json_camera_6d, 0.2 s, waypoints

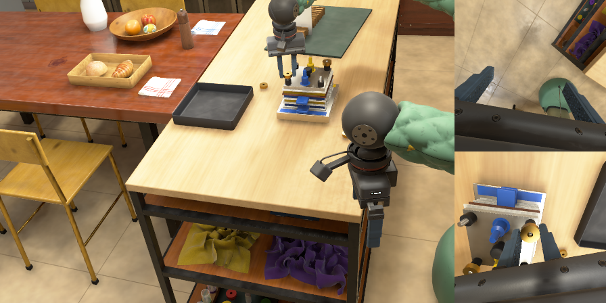R 189 -247 1576, 13 79 60, -99 12 6, 29. L 249 115 903, 13 79 60, 0 -61 79, 110. Base. Camera 927, -13 -79 -60
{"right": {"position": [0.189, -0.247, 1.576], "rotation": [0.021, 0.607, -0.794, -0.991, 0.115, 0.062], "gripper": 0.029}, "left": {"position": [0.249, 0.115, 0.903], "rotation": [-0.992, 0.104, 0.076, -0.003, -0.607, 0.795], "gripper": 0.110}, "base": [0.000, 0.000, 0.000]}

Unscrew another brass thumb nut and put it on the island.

{"right": {"position": [0.188, -0.253, 1.571], "rotation": [0.016, 0.606, -0.795, -0.991, 0.113, 0.066], "gripper": 0.000}, "left": {"position": [0.249, 0.115, 0.903], "rotation": [-0.992, 0.104, 0.076, -0.003, -0.607, 0.794], "gripper": 0.110}, "base": [0.000, 0.000, 0.000]}
